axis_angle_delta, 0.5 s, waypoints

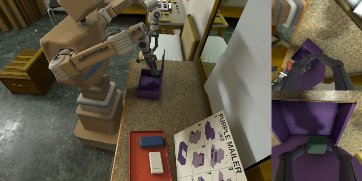R 455 18 110, 38 1 -93, -4 100 0, 46, tips 0 -32 145, 0 31 146. L 407 189 155, 2 -42 -91, 67 67 -30, 0, tips 0 7 146, 0 -6 146. Base. Camera 474 -750 785, -13 65 -75, 98 19 0

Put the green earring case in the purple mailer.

right position: 0.4 0.1 -4.5; rotation: -0.13 0.11 0.99 0.5; gripper: 3.1; thumb: 0.0 1.6 -0.4; index: 0.0 -2.4 -0.7
left position: 0.0 0.0 0.0; rotation: 0.97 -0.23 0.07 0.1; thumb: 0.0 -0.3 -0.1; index: 0.0 0.3 -0.1
base: 0.0 0.0 0.0
